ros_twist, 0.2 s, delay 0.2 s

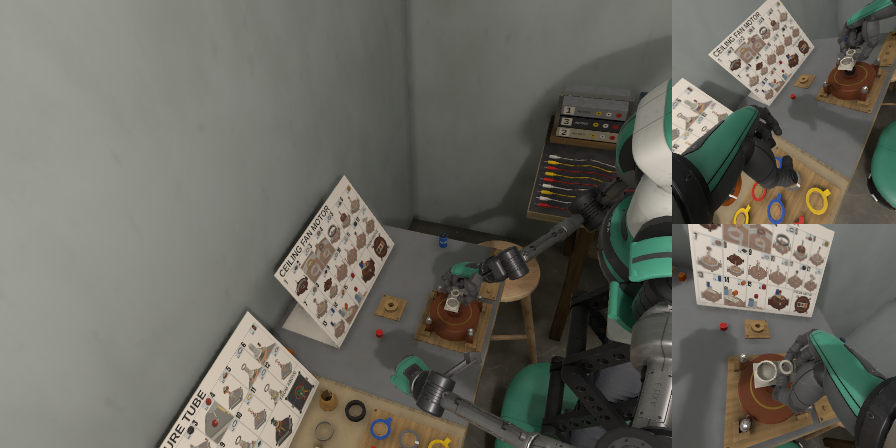R 405 17 117, 18 24 -95, 85 -52 2, 8, tips 17 30 107, 18 62 108, 6 45 62, -10 42 56, -22 42 51. L 402 321 187, -11 -15 -98, -81 58 1, 22, tips 16 -22 107, 17 -72 107, 6 -44 74, -10 -40 66, -22 -39 60. Base. Camera 238 836 1235, 37 -62 -70, -91 -39 -13

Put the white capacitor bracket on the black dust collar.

right_twist: {linear: {x: -0.004, y: -0.003, z: -0.062}, angular: {x: 0.00, y: 0.00, z: 0.00}}
right_gripper: {position: 0.000}
right_thumb: {thumb_x: 0.000, thumb_y: 0.000, thumb_z: 0.000}
right_index: {index_x: 0.000, index_y: 0.000, index_z: 0.000}
right_middle: {middle_x: 0.000, middle_y: 0.000, middle_z: 0.000}
right_ring: {ring_x: 0.000, ring_y: 0.000, ring_z: 0.000}
right_little: {little_x: 0.000, little_y: 0.000, little_z: 0.000}
left_twist: {linear: {x: 0.000, y: 0.000, z: 0.000}, angular: {x: 0.00, y: 0.00, z: 0.00}}
left_gripper: {position: 0.022}
left_thumb: {thumb_x: 0.000, thumb_y: 0.000, thumb_z: 0.000}
left_index: {index_x: 0.000, index_y: 0.000, index_z: 0.000}
left_middle: {middle_x: 0.000, middle_y: 0.000, middle_z: 0.000}
left_ring: {ring_x: 0.000, ring_y: 0.000, ring_z: 0.000}
left_little: {little_x: 0.000, little_y: 0.000, little_z: 0.000}
cmd_vel: {linear: {x: 0.000, y: 0.000}, angular: {z: 0.00}}
